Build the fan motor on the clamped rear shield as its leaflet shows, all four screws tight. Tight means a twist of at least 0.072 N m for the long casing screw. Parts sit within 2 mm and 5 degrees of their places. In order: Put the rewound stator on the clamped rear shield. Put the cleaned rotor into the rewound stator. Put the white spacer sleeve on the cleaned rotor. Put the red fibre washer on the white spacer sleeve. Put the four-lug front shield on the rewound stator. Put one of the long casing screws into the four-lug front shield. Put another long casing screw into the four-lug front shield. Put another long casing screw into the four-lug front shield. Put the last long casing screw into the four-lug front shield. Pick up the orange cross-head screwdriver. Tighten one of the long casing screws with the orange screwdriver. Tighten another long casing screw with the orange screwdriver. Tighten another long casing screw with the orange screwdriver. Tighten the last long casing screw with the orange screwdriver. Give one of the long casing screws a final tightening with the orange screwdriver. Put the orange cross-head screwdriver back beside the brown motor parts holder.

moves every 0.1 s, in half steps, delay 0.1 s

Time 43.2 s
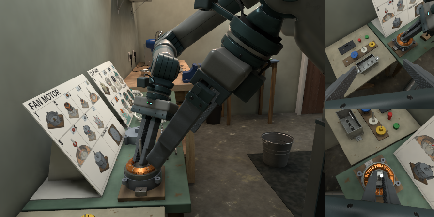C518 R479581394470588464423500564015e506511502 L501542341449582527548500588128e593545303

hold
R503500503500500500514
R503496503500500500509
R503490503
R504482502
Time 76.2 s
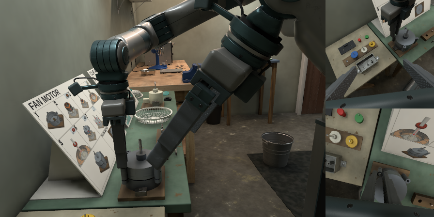C518 R469575385500600499490501599017e494496466 L501542341449582527548500588128e593545303

R518462559
R525478588500502500500
R533494611
R538506628e511500625
R541512638
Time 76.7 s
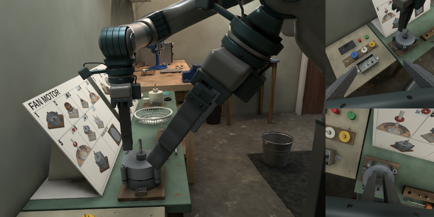C518 R472569397499600499491501600017e493493480 L501542341449582528548500588128e593545303

R541514641
R543516642501502499500
R541516641
R541516641
R543516639
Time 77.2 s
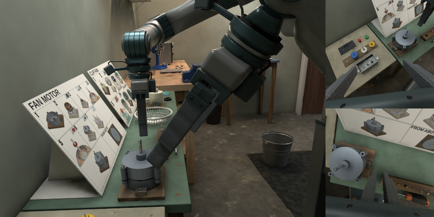C518 R481572425499600499492501600017e499494508 L501542341449582528548500588128e593545303

R543516639501502499500
R540516636e562482616
R540520631e564476609
R534520615
R530522592
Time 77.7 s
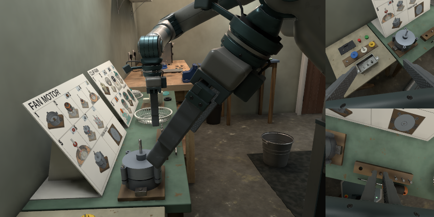C518 R489576453499600499493501600017e511491533 L501542342449582527548500588128e593545303

R520520563
R512518537
hold
R504506507
R504500502
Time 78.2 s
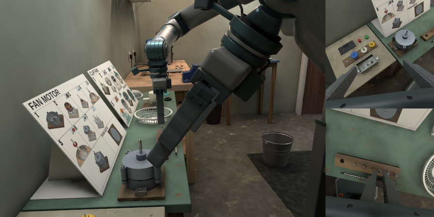C518 R493580466500600500493500600017e519489543 L501542342449582527548500588128e593545303

hold
hold
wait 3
R500498497
hold
hold
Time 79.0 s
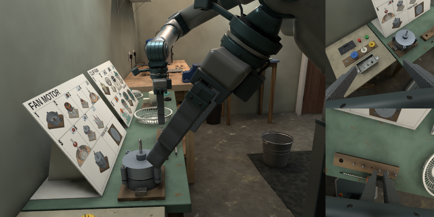C518 R493580466500600500493500600017e519489544 L501542342449582527548500588128e593545303

hold
R503502497
R503508497
R503518497
R501524499
R503528500
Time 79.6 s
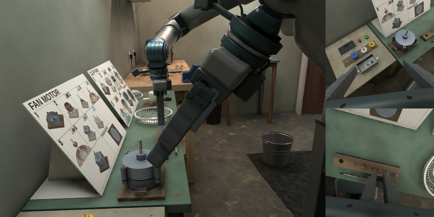C518 R493582466500600500493500600017e519490543 L501542342449582527548500588128e593545303

R503530500
R503526500
R503518500
hold
R503502500500502500500
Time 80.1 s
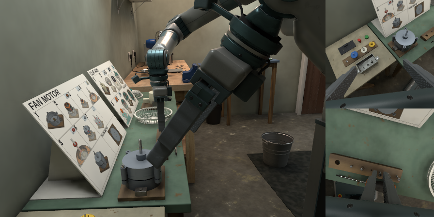C518 R493587465500600500493500600017e519493542 L501542342449582527548500588128e593545303

hold
hold
R500498500
hold
R500498500500500500483
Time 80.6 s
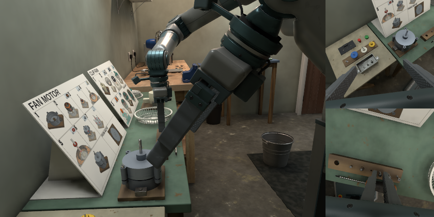C518 R493588466500600500493500600017e520493542 L501542342449582527548500588128e593545303

hold
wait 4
R503494500
R503486500
R503472500
R503454500
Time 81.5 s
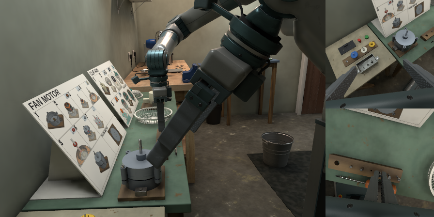C518 R493587466500600500493500600008e520493542 L501542342449582527548500588128e593545303

R502436496
R502424490e486466502
R501422472e474468489
R501428450
R501440421
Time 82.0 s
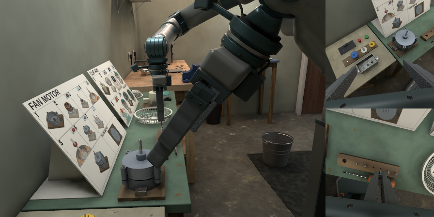C518 R493575464500600500494500600008e518488543 L501542342449582527548500588128e593545303

R501452394
R500460375
R500466363
R500472357e433514369
R500478354
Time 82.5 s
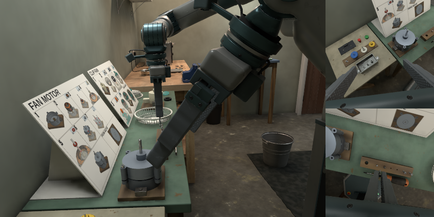C518 R492566444500600500493500600008e506489527 L501542342449582527548500588128e593545303

R501486353
R501490353
R501496353499498501500
R500498354
R500502357
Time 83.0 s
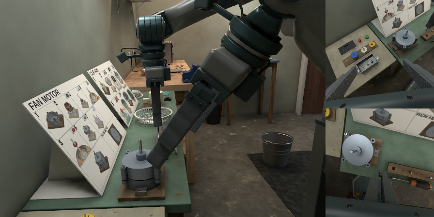C518 R491563414501600500493500600008e495492498 L501542341449582527548500588128e593545303

R501504367
R501506388
R501510415
R501510445e500498443
R501512472e502500469
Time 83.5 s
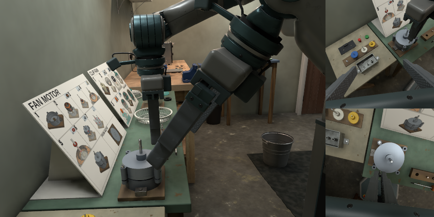C518 R491564388500600500493500600008e493494473 L501542341449582527548500588128e593545303

hold
R500504497
R501500501
hold
hold
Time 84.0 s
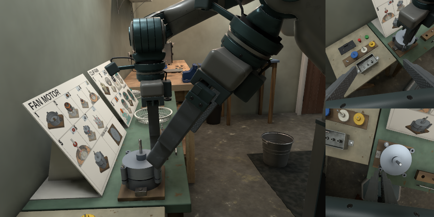C518 R491566384500600500493500600008e493494469 L501542341449582527548500588128e593545303

hold
hold
R501498507
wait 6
R501500501497500500500
R501502501
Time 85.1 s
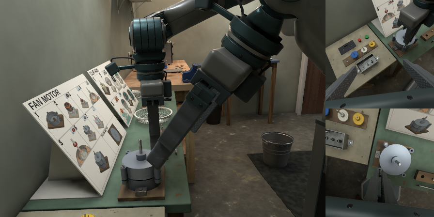C518 R491566385500600500493500600008e493494470 L501542341449582527548500588128e593545303

R503506503
R504508502497500500500
R504512502
R501512501
R501512501
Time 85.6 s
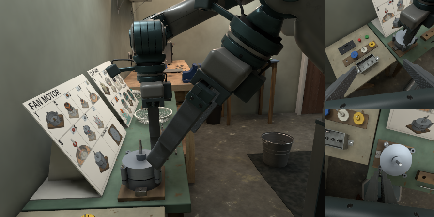C518 R491567384500600498493502600008e493496471 L501542341449582527548500588128e593545303

R501512501
R503512503
R503512503
R501512501
R501514501
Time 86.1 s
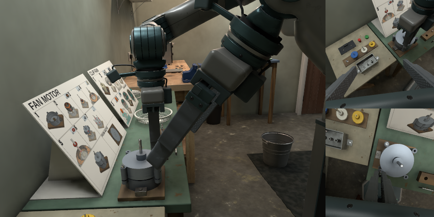C518 R491570384500600498493502600008e494497471 L501542341449582527548500588128e593545303

R501514501
R501512501
R501512501
R501512501
R503514503
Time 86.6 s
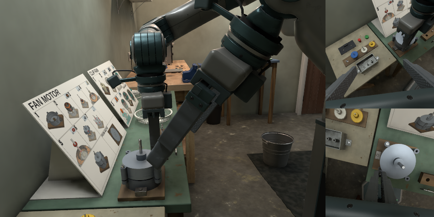C518 R491573384500600498493502600008e495499470 L501542341449582527548500588128e593545303

R503512503
R503512503
R501512501
R501512501
R501508501
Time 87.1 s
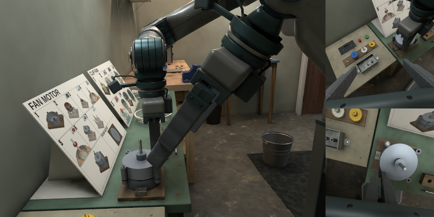C518 R491576384500600498493502600008e495500470 L501542341449582527548500588128e593545303

R501506501
hold
hold
R501498501
hold
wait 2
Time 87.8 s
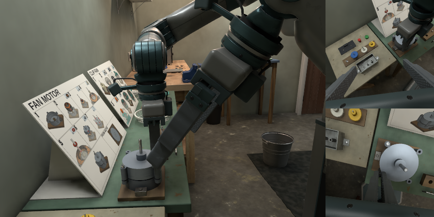C518 R491577384500600498492502600008e496501470 L501542341449582527548500588128e593545303

hold
hold
R501498501500500500515
R503498500500500500509
hold
hold
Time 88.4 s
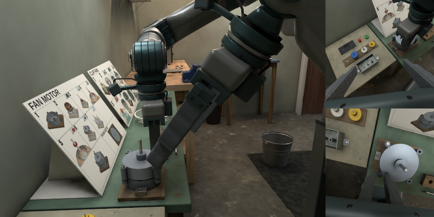C518 R491578384500600498492502600017e496501470 L501542341449582527548500588128e593545303

R501496504
R501488504
R501478504
R502466509
R503458521
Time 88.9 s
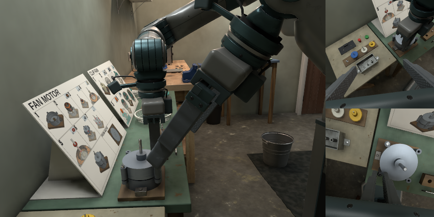C518 R491576384500600498493502600017e495500470 L501542341449582527548500588128e593545303

R503458545500502500500
R504466572
R502482603
R504496626500502500500
R504508642501504499500
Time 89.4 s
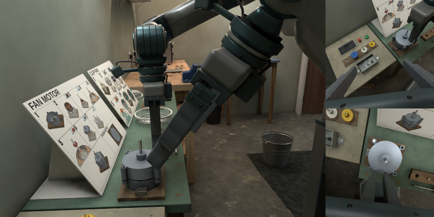C518 R491569396500600498493502600017e494497480 L501542341449582528548500588128e593545303

R504514647
R504516650501504499500
R504516650e539484638
R505514652503504500500e544478635
R505516652e550474633
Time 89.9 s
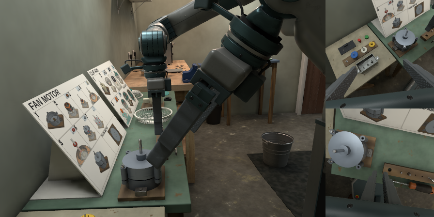C518 R492572426500600498496502600017e500496508 L501542341449582528548500588128e593545303

R505516652503504500500
R504516650
R504516647501504499500
R503518637
R506522619
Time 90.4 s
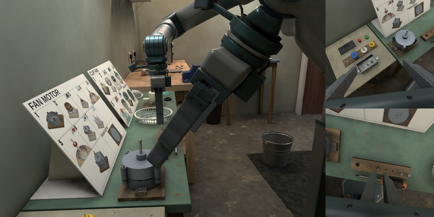C518 R493576456500600499498501600017e512491535 L501542342449582527548500588128e593545303

R504522594501502501500
R503520562
R503516536
R502508517
hold
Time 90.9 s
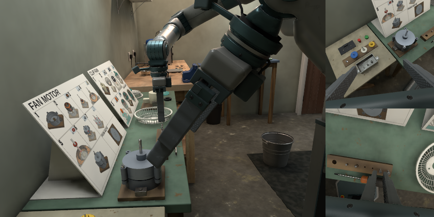C518 R493580472500600500500500600017e523488548 L501542342449582527548500588128e593545303

R501500501
hold
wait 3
R503498497e493494495
hold
R502498496
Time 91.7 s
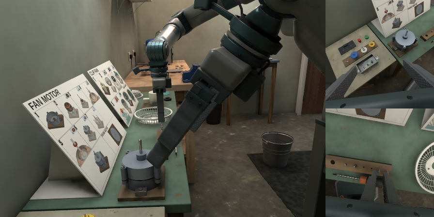C518 R493581473500600500500500600017e523488548 L501542342449582527548500588128e593545303

hold
hold
hold
R503502500
R503506500
R503516500
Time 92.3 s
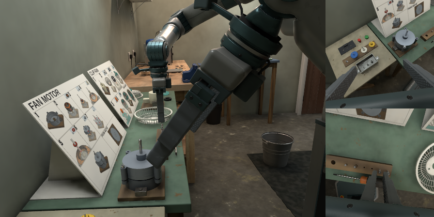C518 R493581472500600500500500600017e523487548 L501542342449582527548500588128e593545303

R503522500
R503528500
R503528500
R503524500
R503518500500500500500
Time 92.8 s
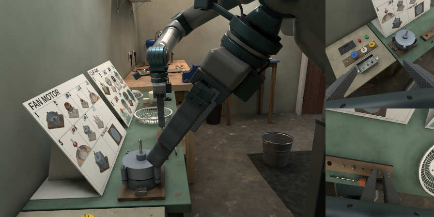C518 R493586472500600500500500600017e523489547 L501542342449582527548500588128e593545303

hold
hold
hold
hold
R501498499500500500483
hold
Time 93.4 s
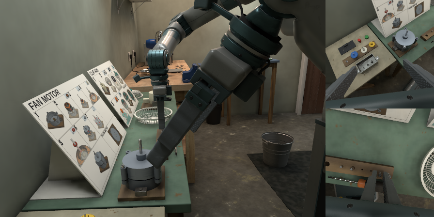C518 R493588472500600500499500600017e523490546 L501542342449582527548500588128e593545303

hold
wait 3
R501494501
R503486500
R503470500
R501452499
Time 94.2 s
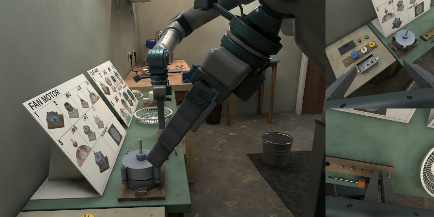C518 R493587472500600500499500600008e523490547 L501542342449582527548500588128e593545303

R500436497
R499424490
R494422473
R485426451e459476470
R477438424e442490442
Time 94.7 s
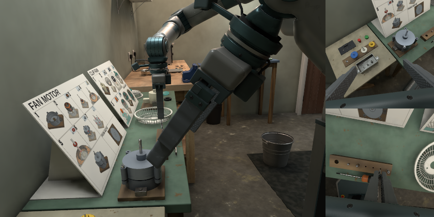C518 R493575471500600500500500600008e522486548 L501542342449582527548500588128e593545303

R467448398e428500417
R461458379e422510396
R457466366e419512381
R456474362
R454482360
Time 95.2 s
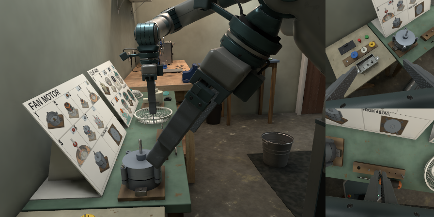C518 R486565452500600500499500600008e508485532 L501542342449582527548500588128e593545303

R454488360
R456494359
R457498363
R459504372
R464508392
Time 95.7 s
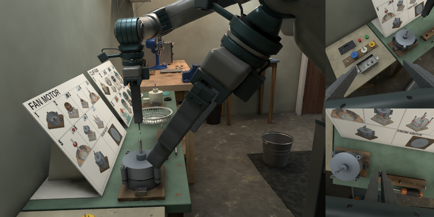C518 R475563423501600500499500600008e496488505 L501542341449582527548500588128e593545303

R473510417
R483512445
R490512471
hold
R499504499
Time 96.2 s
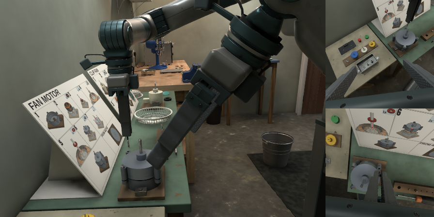C518 R470565406500600500499500600008e492490488 L501542341449582527548500588128e593545303

hold
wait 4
R503498503
R504498504
hold
hold
